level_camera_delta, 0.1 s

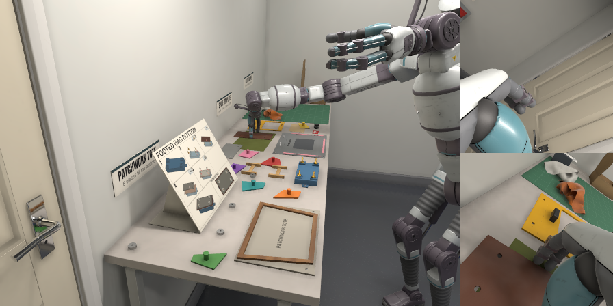R 136 615 1916, 0 100 0, 29 0 96, 101, tips 21 -3 154, 34 118 155, 9 119 154. L 223 48 742, -97 9 23, 21 -19 96, 119, tips 21 14 152, 30 -130 154, 6 -130 154. Base. Camera 636, 0 36 93, 100 1 0

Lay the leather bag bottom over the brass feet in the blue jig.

R500502500500500500497t500499500i500495500m500495500 L499500500t500500500i500500500m500500500 B500500500
